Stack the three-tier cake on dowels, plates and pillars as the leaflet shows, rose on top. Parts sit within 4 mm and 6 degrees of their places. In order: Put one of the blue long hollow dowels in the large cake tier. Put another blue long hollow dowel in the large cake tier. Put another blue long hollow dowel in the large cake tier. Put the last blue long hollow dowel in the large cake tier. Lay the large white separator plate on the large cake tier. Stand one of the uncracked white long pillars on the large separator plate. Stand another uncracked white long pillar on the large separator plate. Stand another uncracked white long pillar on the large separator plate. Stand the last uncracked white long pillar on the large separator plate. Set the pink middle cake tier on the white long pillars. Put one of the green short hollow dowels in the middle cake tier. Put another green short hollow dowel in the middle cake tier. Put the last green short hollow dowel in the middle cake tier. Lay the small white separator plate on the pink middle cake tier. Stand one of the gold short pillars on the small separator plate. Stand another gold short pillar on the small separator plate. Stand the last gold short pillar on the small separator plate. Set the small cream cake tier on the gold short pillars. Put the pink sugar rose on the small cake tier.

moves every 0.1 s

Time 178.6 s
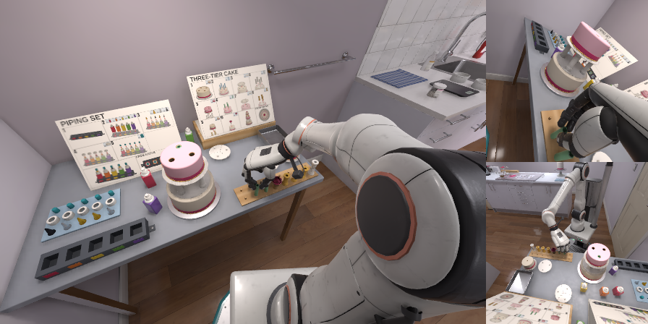C546 R513645360500600501404499528008t521550677i534578678m509580678r486557594l470555584e536532265

Rt500503499i500499499m500499499
Rt501509498i499499499m499498499r500500497l501501498
Rt501510497i499498498m499496498r500500496l501501496
Rt500507499m500496499r500500496
Rt500506498i499495498m500496498r500500496l501501496
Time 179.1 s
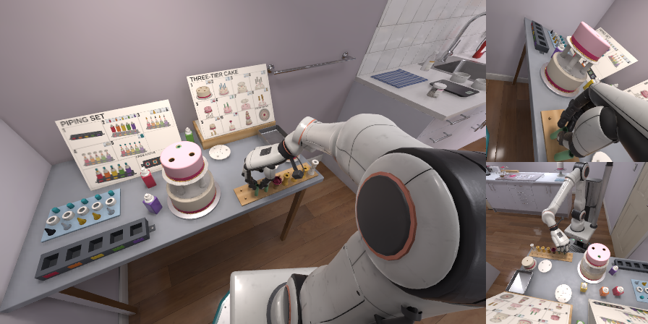C546 R513645360500600501404499528005t522552676i534577678m509580677r486557591l470556581e536532266

Rr500500496l501501497
Ri499496499r500500496l501501497
Rt500507498r500501496l500501497
hold
Rt500508498m500496499r500501496l500501497
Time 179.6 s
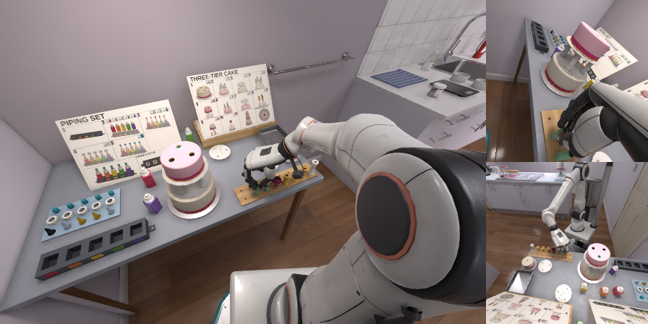C546 R513645360500600501404499528005t522552676i533577678m509579677r486558585l470558576e536532266

R501498500r499501496l500501497
R501495500m500496498l500501497
R500487499m500495498r499501497
R500476499i499495498r500502498l500501499
R499463499t499509497
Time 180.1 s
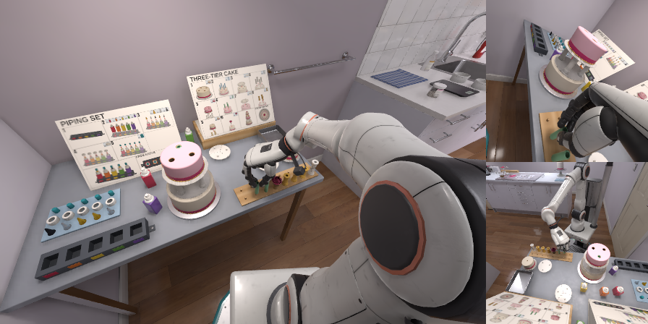C546 R513639360499600501404499528005t522552676i533577678m509579678r486559580l469559572e536532262

R498454499r500502499
R494449499500499500500t499510497m499495497
R491449499t500510497
R487450499499499500500
R483451498499498500500
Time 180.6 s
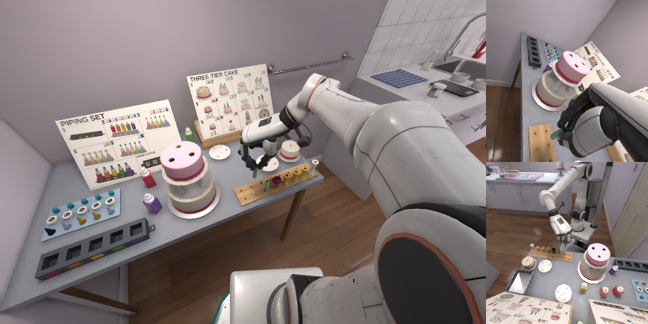C546 R509612360500600502404499527004t521552676i533576677m508579677r486561579l469560572e535532253

R478454497499498500500
R472457497499498500500
R467462496499498500500
R462465496499497501500
R458472495500497501500
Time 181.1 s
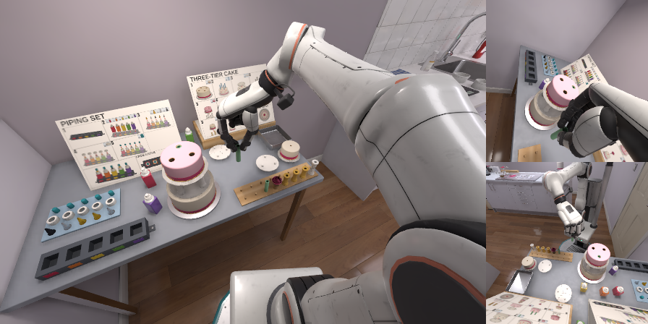C546 R492590358500600501403500522004t521552676i533576677m508579677r486561579l469560572e536532253

R455478495500497501500
R452482494500496501500
R451485494500496502500
R451487494500497502500
R451488494501497502500
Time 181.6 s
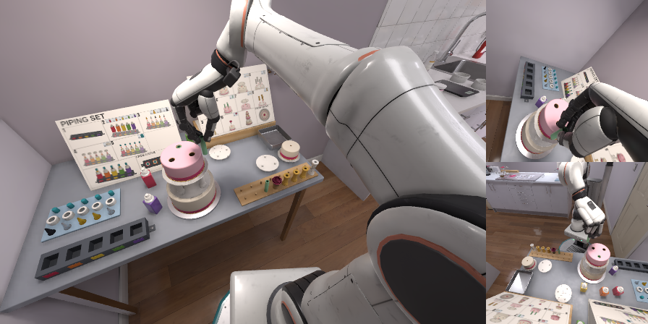C546 R466580355501600500401501516004t521552676i533576677m508579677r486561579l469560572e536532260

R451489494501496502500
R453492495500496502500
R463501496500497502500
R476509497
R489507498t499510497
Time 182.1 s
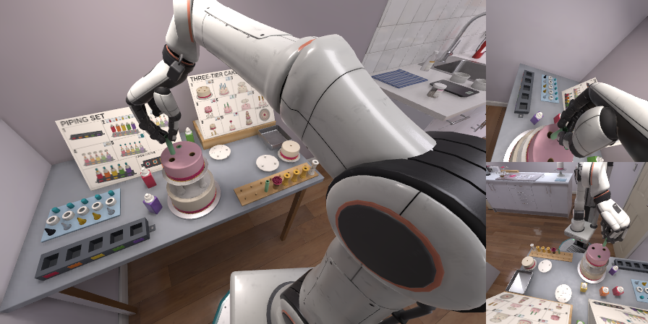C546 R444579352501600500401501510004t521552676i533576677m508579677r486561579l469560572e531532268

hold
hold
hold
R501502500500500502500
R501504500500500503500
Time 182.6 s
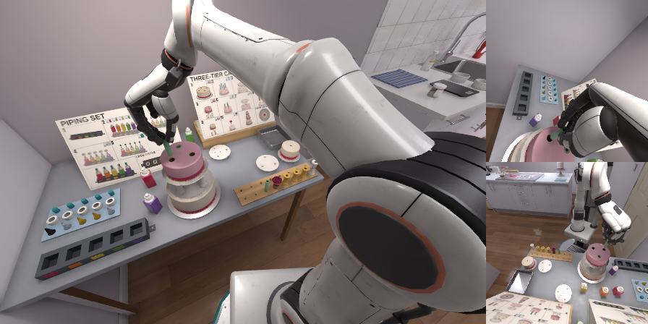C546 R443580352499600501401499511004t521552676i533576677m508579677r486561579l469560572e532532268

R502506500
R502508500
R502509499
R501512499
R501518499
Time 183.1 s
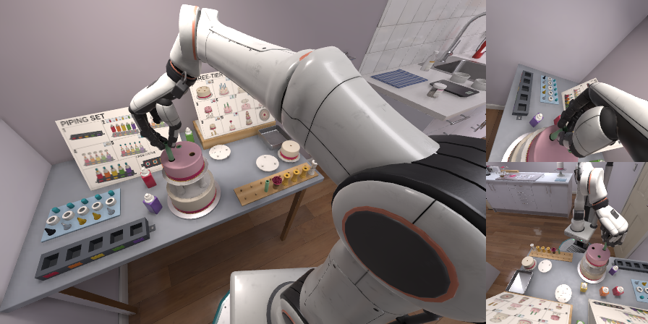C546 R443585352497600501401497511004t521552676i533576677m508579677r486561579l469560572e532532267

R501523500
R501524500
R501521499
R502513499
hold
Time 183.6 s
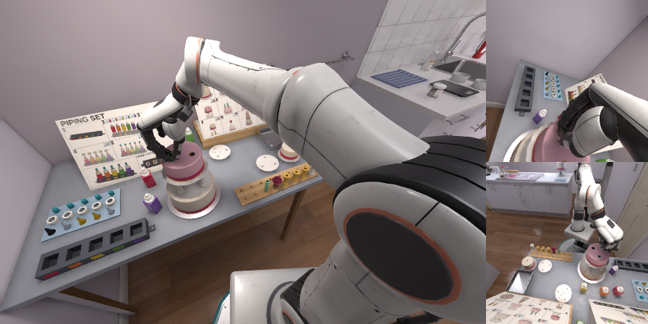C546 R443596352497600500401497511004t521552676i533576677m508579677r486561579l469560572e533532266

hold
hold
Rt499507498i499497499m500496498
Rt500502500i500499500m500499500
Rt500499500i500501500m500501500
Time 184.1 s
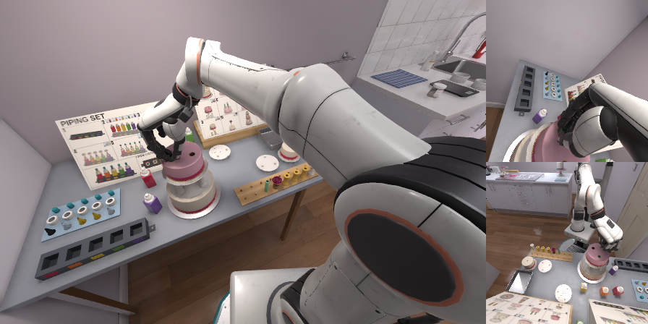C546 R443596353497600501401497511005t521551676i534577678m508579677r486561579l469560572e533532266

Rt500499500i500501500m500501500
Rt500498500i500502500m500502500
Rt500498500i500503500m500502500
Rt500494500i500508500m500507500r500499502l500499502
Rt500489500i500514500m500512500r500496505l500500504
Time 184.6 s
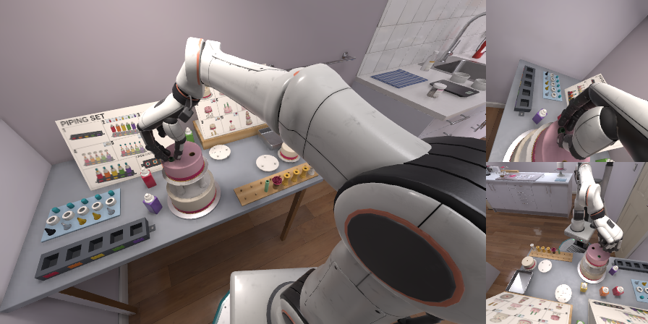C546 R443596353497600501401497511016t521547676i534583677m508585677r486560581l469559573e533532266

Rt501492500r500497509l500498505
Rt501495500r500499506l501497508
Ri500503500r500500504l501498505
Rm501501500r500500503l500500504
R502498500r500500503l501500502
